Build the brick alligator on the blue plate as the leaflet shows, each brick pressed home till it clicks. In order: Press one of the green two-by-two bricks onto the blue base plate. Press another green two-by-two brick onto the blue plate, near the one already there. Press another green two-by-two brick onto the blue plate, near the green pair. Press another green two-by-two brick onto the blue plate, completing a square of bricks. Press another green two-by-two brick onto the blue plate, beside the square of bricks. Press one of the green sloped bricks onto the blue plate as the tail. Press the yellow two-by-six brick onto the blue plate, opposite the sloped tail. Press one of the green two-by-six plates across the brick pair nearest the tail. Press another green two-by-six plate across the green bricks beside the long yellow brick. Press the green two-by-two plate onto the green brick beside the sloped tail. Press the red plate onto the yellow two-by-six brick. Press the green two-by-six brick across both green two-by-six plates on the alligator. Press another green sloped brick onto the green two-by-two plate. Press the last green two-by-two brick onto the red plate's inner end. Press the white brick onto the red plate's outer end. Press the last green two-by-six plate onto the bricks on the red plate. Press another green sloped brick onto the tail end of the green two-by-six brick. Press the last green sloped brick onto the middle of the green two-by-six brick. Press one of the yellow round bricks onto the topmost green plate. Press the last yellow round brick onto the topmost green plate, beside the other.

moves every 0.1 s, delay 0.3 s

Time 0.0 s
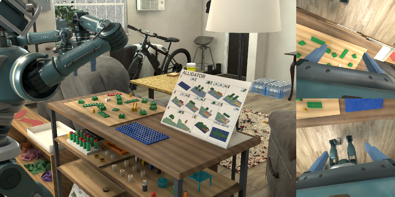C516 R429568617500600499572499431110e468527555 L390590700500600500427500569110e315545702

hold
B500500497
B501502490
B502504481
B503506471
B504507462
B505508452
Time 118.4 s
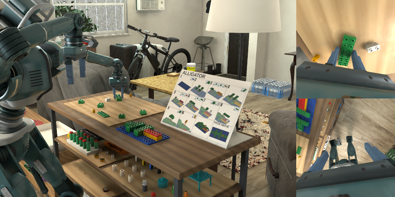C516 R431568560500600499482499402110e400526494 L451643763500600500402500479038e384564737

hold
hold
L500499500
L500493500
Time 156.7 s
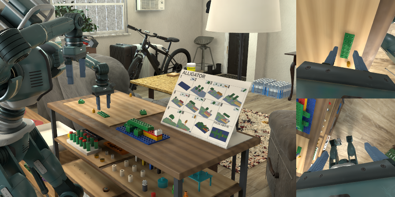C516 R431568560499600499482499402110e400527494 L437636685500600500416500446046e384565737

L498517498
L498518499
L500516500500500500491
L500511500
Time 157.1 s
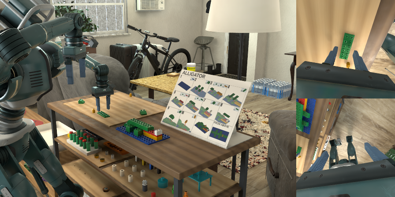C516 R431568560500600499482499402110e400527494 L436638684500600500416500446046e385565737

L500506500
hold
hold
L500500500500500500462
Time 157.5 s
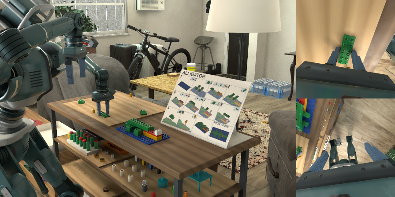C516 R431568560500600499482499402110e400527494 L436644684500600500416500446037e388565737

hold
hold
hold
L500499500
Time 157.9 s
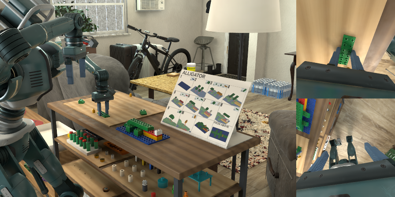C516 R431568560500600499482499402110e400527494 L436644684500600500416500446031e388565736

L500494500
L501486499
L503475495
L507467490
L518472478
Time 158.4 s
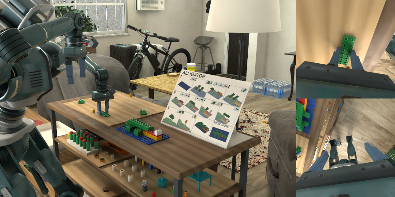C516 R431568560499600499482499402110e400527494 L436642684500600500416500446031e387565737

L528482467500499500500e552492488
Re500498500 L534491461500498500500e561488481
L533495459
L533496460500499499500
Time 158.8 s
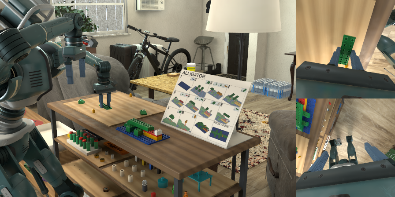C516 R430568560500600499482499402110e400527494 L442631677500600500416500445031e392564736

L533497459500498500500
L534498459
L533498460499499499500
L533497460499499499500
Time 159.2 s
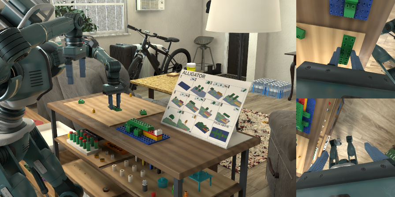C516 R431568560500600499482499402110e400526494 L456628660500600500418500443031e417559726

L533497460500498499500e533494460
L533497460
L533497460500499499500
L533498460499499500500
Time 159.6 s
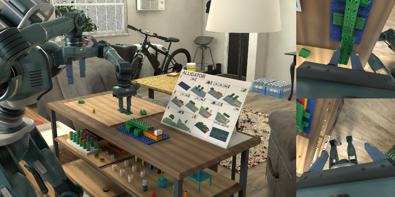C516 R431568560500600499482499402110e400526494 L472627640500600500419500441031e439557706

L534498460499498500500
L533498460
L533499461500499499500
L531503464500499499500
